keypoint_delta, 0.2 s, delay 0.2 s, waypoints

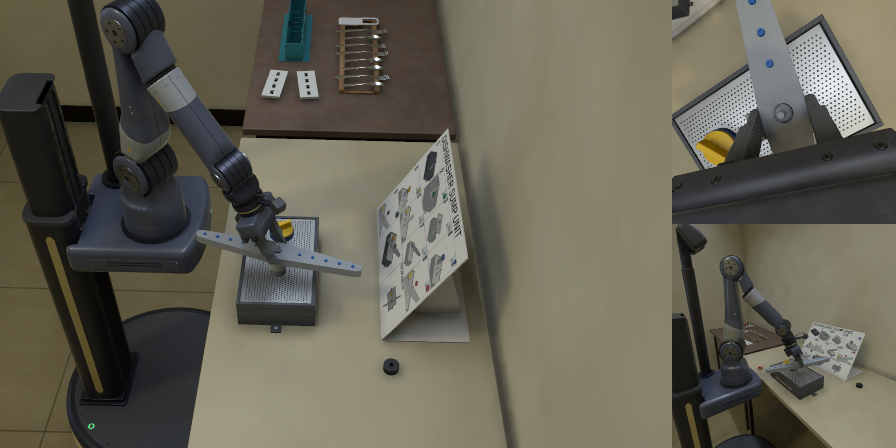R -105 1197 1176, 39 91 -11, -27 0 -96, 47. Base. Camera 1332, 1 69 73, 100 -2 0

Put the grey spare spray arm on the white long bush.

R500504501498500489503500507 B500500500
